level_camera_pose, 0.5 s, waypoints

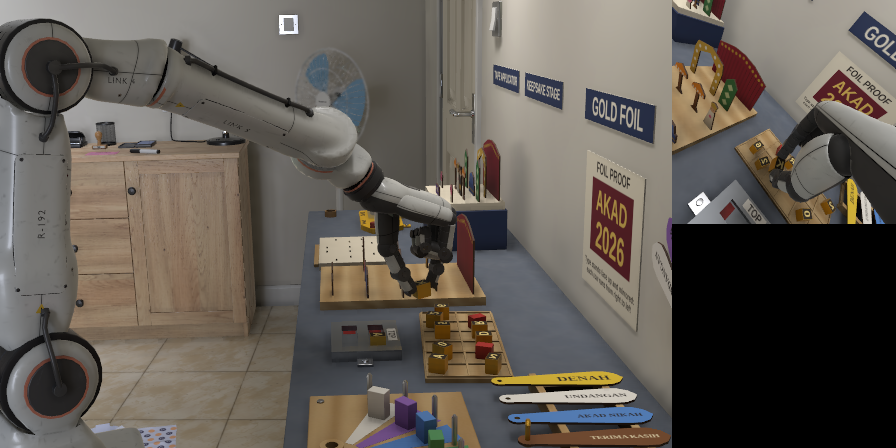R 124 402 1268, 12 99 7, 92 -14 35, 7, tips 21 46 176, 23 84 178, 9 64 89, -15 61 79, -31 60 72. Base. Camera 1298, -1 23 97, 100 3 0
R531600567512599507592486535007t500500500i500500500m500500500r500500500l500500500 B500500500

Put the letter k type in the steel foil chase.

R514605557519598501598481497000t504527491i504474490l501499501
